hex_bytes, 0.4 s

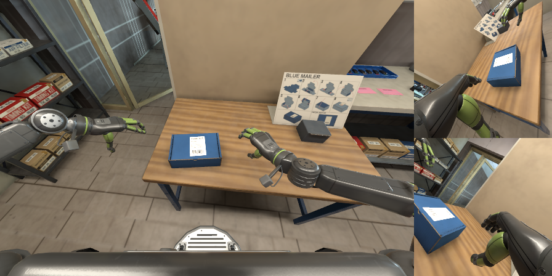R 160 454 339, -26 82 51, -39 -57 72, 68, tips 15 5 125, 21 88 126, 4 88 125, -12 88 121, -28 90 109. L -313 432 349, 12 98 12, -77 17 -61, 96, tips 15 21 118, 21 -113 121, 4 -116 120, -12 -116 116, -28 -112 96. Base. Head 0 50. Camera 624, 0 77 64, 100 0 0

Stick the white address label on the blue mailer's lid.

done
